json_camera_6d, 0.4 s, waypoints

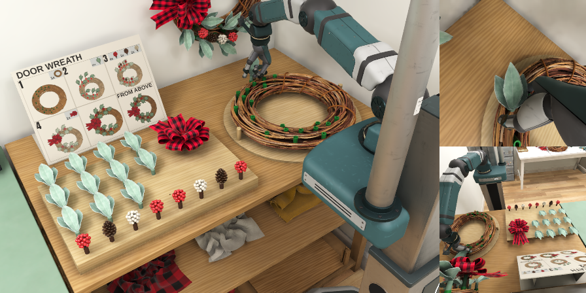R 103 -248 1684, -53 78 34, 75 24 62, 6, tips 22 36 125, 17 70 108, 6 43 74. Base. Camera 940, -3 -77 -64
{"arm": {"position": [0.103, -0.248, 1.684], "rotation": [-0.400, -0.577, 0.712, 0.750, 0.240, 0.616], "gripper": 0.006, "thumb": [0.022, 0.036, 0.125], "index": [0.017, 0.070, 0.108], "middle": [0.006, 0.043, 0.074]}, "base": [0.000, 0.000, 0.000]}

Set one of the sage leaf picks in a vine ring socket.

{"arm": {"position": [0.106, -0.249, 1.683], "rotation": [-0.400, -0.577, 0.712, 0.750, 0.240, 0.616], "gripper": 0.005, "thumb": [0.022, 0.036, 0.125], "index": [0.017, 0.069, 0.108], "middle": [0.006, 0.044, 0.075]}, "base": [0.000, 0.000, 0.000]}
